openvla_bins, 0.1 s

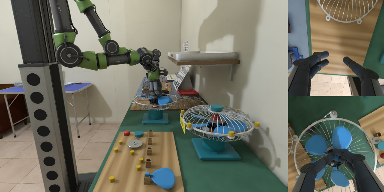R 82 -8 977, 22 95 22, -46 30 -84, 0, tips 0 -10 144, 12 1 144, -12 11 147. L 89 -79 1326, 3 97 25, -7 25 -97, 36, tips 0 27 146, 12 -26 146, -12 -26 147. Base. Camera 407, -3 -97 -25

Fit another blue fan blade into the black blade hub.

128 130 129 128 128 128 0 128 128 128 128 127 127 128 127 127 128 128 128 128 128 128 72 128 128 128 128 128 128 128 128 128 128 128 128
